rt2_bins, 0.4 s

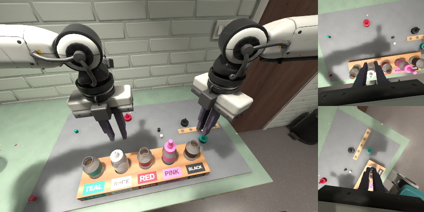R 355 -195 164, 1 0 -100, -94 -34 -1, 12. L 384 73 160, 0 0 -100, 0 -100 0, 26. Base. Camera 151 -15 489, 71 -13 -69, -18 -98 0

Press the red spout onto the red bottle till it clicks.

0 102 190 147 128 128 128 254 186 148 100 128 128 128 203 128 128 128
